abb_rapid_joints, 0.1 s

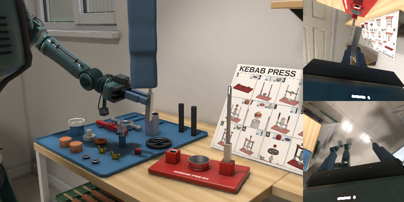R joints -19 122 33 112 -58 88 -144, 378 -325 382, 0 0 -100, 0 -100 0, 110. L joints 104 105 -145 124 52 18 6, 387 316 193, 83 -51 -22, 53 85 2, 16. Torso joints 478. Base. Camera 376 -652 425, 3 97 -24, 100 -3 -2
T_ROB_R: MoveAbsJ [-19.1,122.3,32.7,111.7,-58.3,87.5,-144.4], vmax, fine, tool0;
T_ROB_R: g_MoveTo 110.0;
T_ROB_L: MoveAbsJ [103.6,105.2,-144.7,124.4,52.1,18.1,5.9], vmax, fine, tool0;
T_ROB_L: g_MoveTo 15.6;
Set_torso [478.2];
Set_base [0.0,0.0,0.0];

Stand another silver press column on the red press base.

T_ROB_R: MoveAbsJ [-19.0,122.2,32.6,111.8,-58.3,87.6,-144.4], vmax, fine, tool0;
T_ROB_L: MoveAbsJ [101.1,100.2,-145.5,123.9,67.5,23.6,-7.5], vmax, fine, tool0;
T_ROB_L: g_MoveTo 7.1;
